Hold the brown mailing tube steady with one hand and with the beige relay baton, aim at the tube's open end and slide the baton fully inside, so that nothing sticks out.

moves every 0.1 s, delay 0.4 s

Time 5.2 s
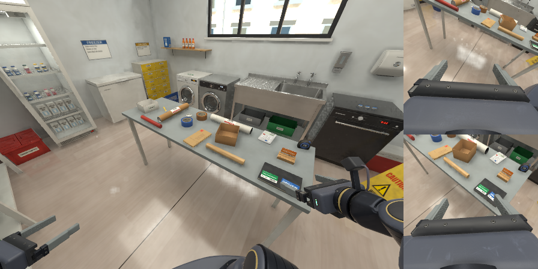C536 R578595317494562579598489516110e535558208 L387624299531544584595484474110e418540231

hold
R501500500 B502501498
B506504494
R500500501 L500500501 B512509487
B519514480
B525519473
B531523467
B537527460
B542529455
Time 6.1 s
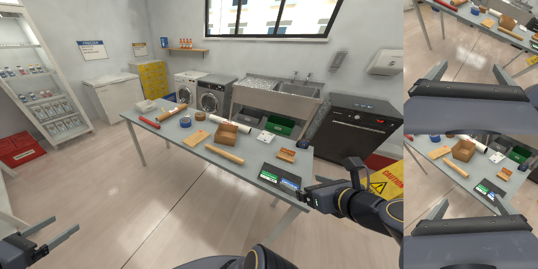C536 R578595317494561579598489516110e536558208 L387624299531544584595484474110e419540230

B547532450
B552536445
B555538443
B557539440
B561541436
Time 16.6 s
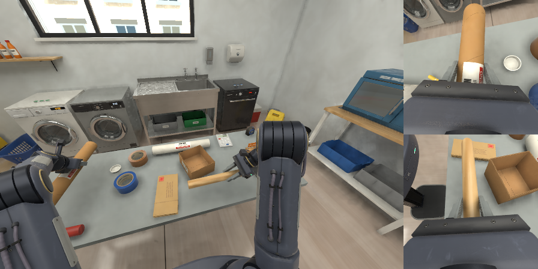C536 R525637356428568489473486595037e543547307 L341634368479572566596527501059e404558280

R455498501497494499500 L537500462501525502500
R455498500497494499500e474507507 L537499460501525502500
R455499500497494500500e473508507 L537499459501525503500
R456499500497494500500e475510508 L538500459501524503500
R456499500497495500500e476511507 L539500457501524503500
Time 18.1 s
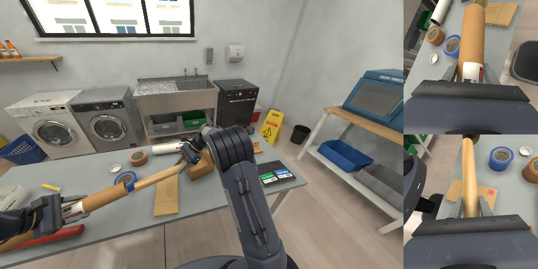C536 R468632358437569464450501587037e515555311 L390633315541569559546540421059e410543239

hold
R502499499
hold
R502499500
hold
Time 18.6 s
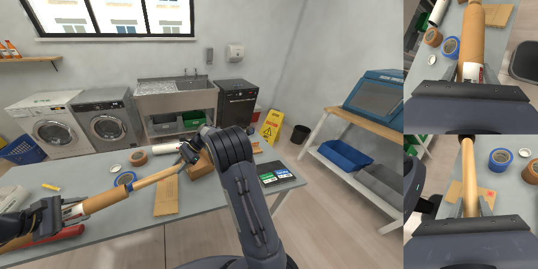C536 R467632358437568464450500587037e515555311 L390634314541570559546540421059e410542239

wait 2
R497499496
R492499493
R488499491500499501500
R488499491
R487499491
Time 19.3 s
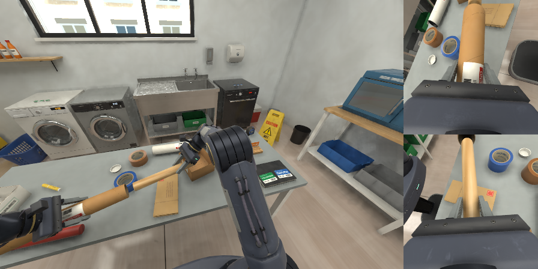C536 R467632358437568464450500587037e515555311 L390634314541570559546540421059e410542239

R486499490
R484499489e490500493
R480499487
R472498483
R466499479
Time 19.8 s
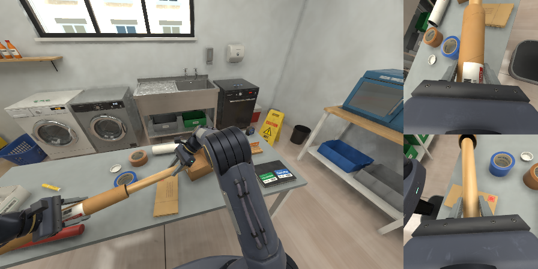C536 R460632354437568463450500586037e513554309 L390634314541570559546540421059e410542239

R464499477
R464499477
R464500478e482502487
R464502477
R469503480
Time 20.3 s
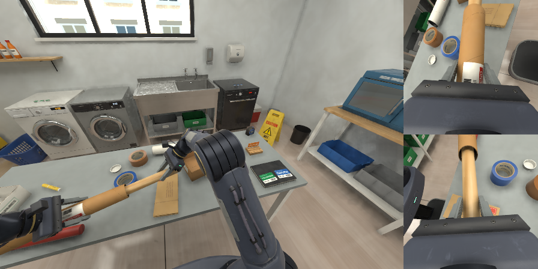C536 R447632346437568463450500586037e507553303 L390633314541570559546540421059e411542239

R473502483
R481500488
R488500491500500500515
R494500495
hold
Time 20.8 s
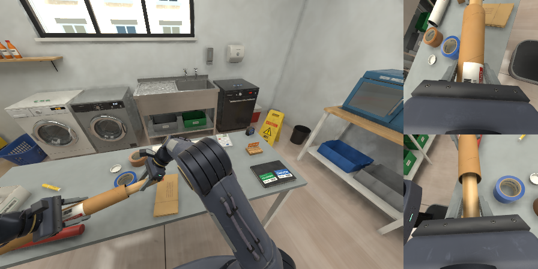C536 R429634336437568463450500586037e499555298 L390634314541570559546540421059e411542239

hold
hold
R502499499
R503499500
R511497505
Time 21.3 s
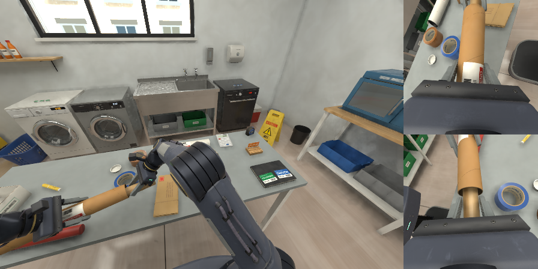C536 R424634333437568463450500586052e497556297 L390634314540570559546540421059e411542239

R521496511
R532498517 L501498500
R539500521e513498512
R541502523e513500513
R541502522500500500464e513501515
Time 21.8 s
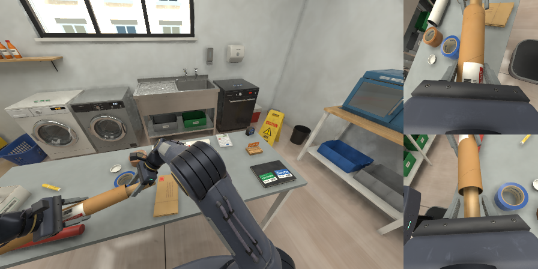C536 R428634335437568463450500586052e499555298 L390634314541570559546540421059e411542239

R534502518e512501513
R525501512e508501510
R514501506
R506500502
hold
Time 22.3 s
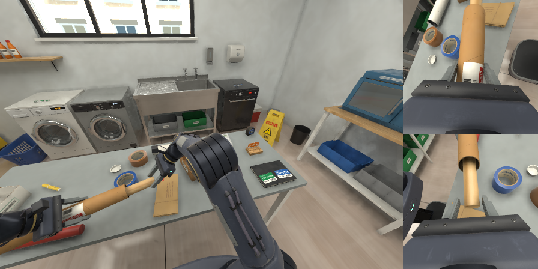C536 R445634345437568463450500587052e506554304 L390634315541570559545540421059e410542239

R501499499500500500482
hold
hold
hold
R500499499
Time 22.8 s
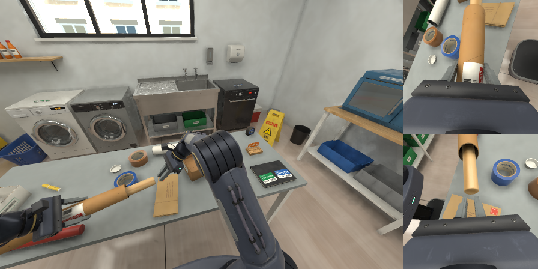C536 R450635348437568463450500587009e508554305 L390634315541570559546540421059e410542239

R495499496
R488499492
R481499488
R477498485
R470498481
R466498478e484503487
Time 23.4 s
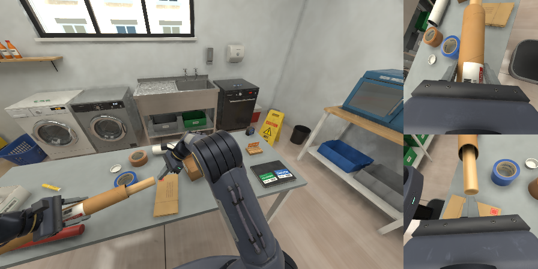C536 R448635347437568463450500587000e507554304 L390634315540570559546540421059e410542239

R464498477e482504486
R464497477e483504487
R469497480e486504490
R476498485
R483499489
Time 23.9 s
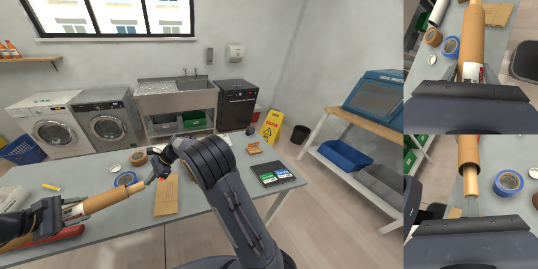C536 R433634338437568463450500586000e500555299 L390634314541570559546540421059e410543239

R488498492
R494499495
R499499497
hold
hold
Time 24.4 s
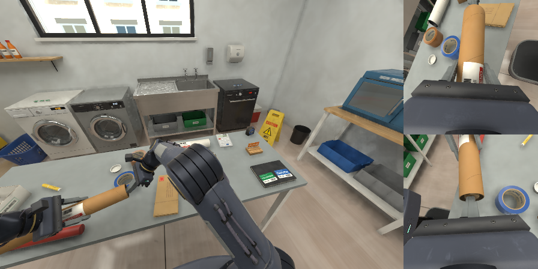C536 R420634331437568463450500586000e495556295 L390634315541570559546540421059e411542239

R509498504 L501498498
R518495509 L500498499500499500500
R528492515 L493498508500496500500
R532488517 L484499520500493500500
R534485519e515493507 L472499533499487499500
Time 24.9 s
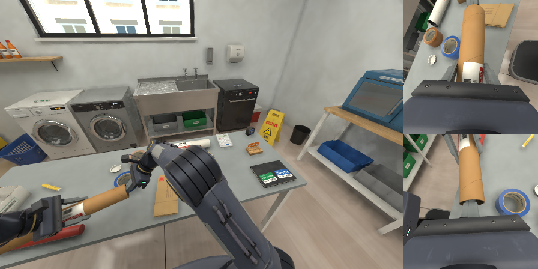C536 R419633330437568463450500586000e496556295 L390634315541570559546540421059e411542239

R533482518e515493505 L463498543499481498500
R528481515e514494504 L459498547499476497500
R523482512e512496504 L460498546499474497500
R518486509 L462498542499474498500
R513490506 L463497540499475498500
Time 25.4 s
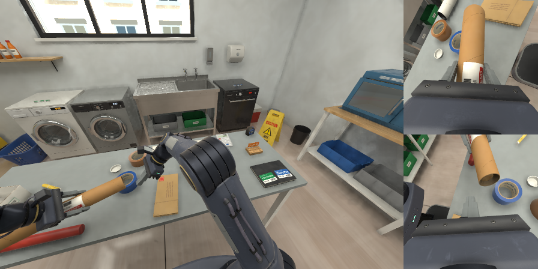C536 R436626340437568463450500587000e504552298 L377634329529570566563537432059e406545246

R507494502 L463498539499475498500
R503497500 L462498539499474498500
L464498538499475498500
L463498539499475497500
L461502541499474497500
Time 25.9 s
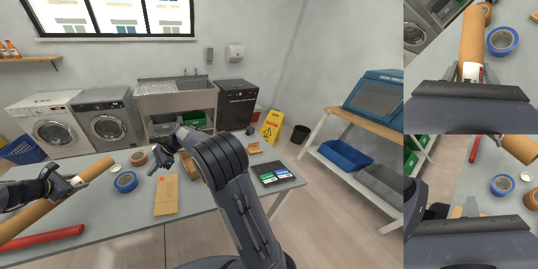C536 R442621343437568463450500587000e508550299 L359634349505570571587532462059e402550259

L462508540499475498500
L466521536499476498500
L472533530499479499500
L482541519500486500500
L491541509500492500500
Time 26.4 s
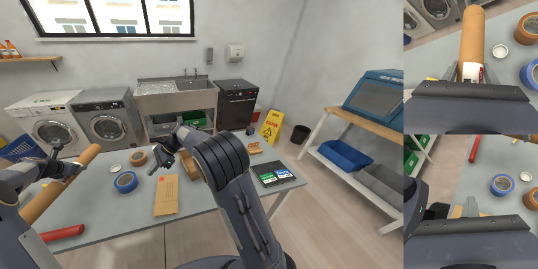C536 R442621343437568463450500587000e508550298 L337637372476573564596526507059e404560282

L496534500
L500525498
L500519497
L501514499500500500527
L501508499
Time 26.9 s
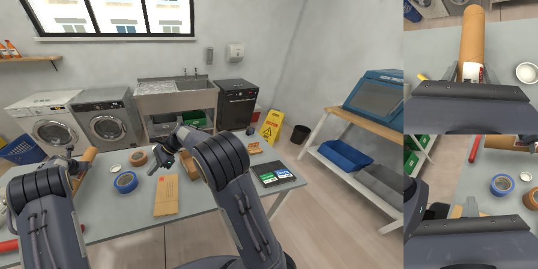C536 R442621343437568463450500587000e509550298 L330656379466573559594525524059e403577298

L502504499
hold
L502500498
hold
L501500499
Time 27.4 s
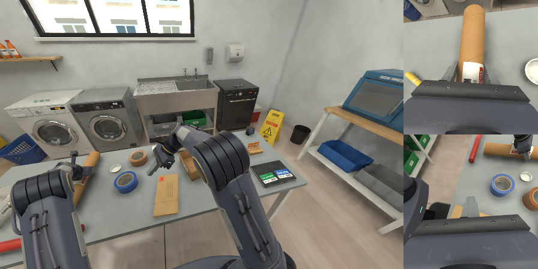C536 R442621343437568463450500586000e508550298 L330662379466573559594524524068e401580298

hold
hold
hold
hold
hold
L502498500
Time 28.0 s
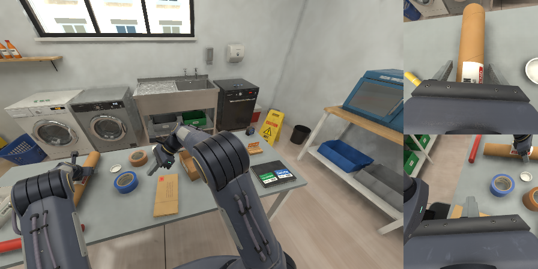C536 R442621343437568463450500586000e508550298 L330663379466574558594524524086e401580299

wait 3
R501499499500500500540 L504490497
R502499500500500500540 L507480495
R502499499500500500540 L512464491
R502499499500500501540 L515454486502500501500
R501499499500500501540 L516449478506501502500
R501499499500500500528 L515454472508502502500
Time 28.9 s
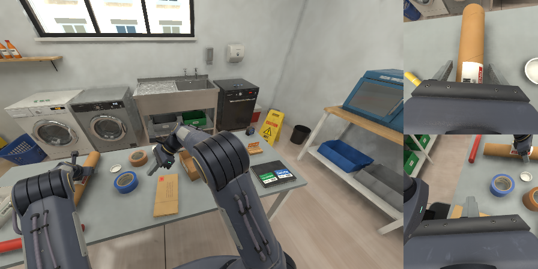C536 R442621343437568463450500587000e509550298 L331660379466574558594524524086e403577298

L512463470508503502500
L510470473507502501500
L507478478505501501500
L506484484503501501500
L504491491
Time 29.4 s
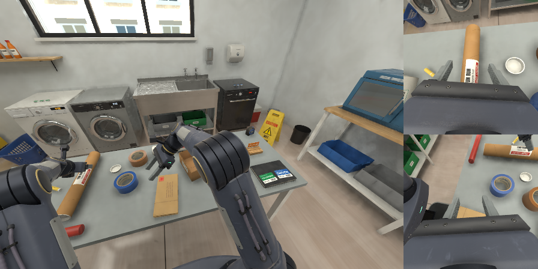C536 R442621343437568463450500586060e508550299 L338637368465566566594525524086e405558280

hold
hold
hold
hold
hold
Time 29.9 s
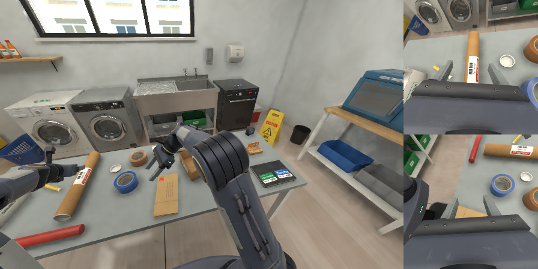C536 R442621343437568463450501586060e508550299 L340630361465563570594525524086e404552269

hold
hold
hold
hold
hold
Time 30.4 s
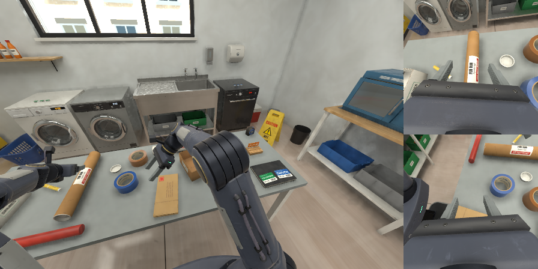C536 R442621343437568463450501586060e508550299 L340630361466563570594525524086e404552269

hold
hold
hold
hold
hold
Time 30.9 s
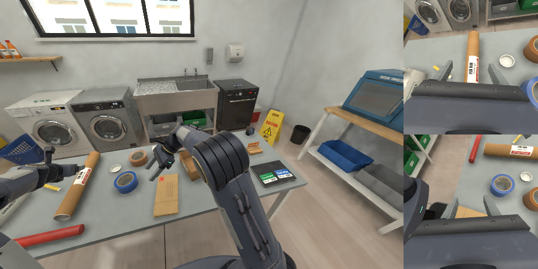C536 R442621343437568463450501586060e508550299 L340630361465563570594525524086e404552269

done
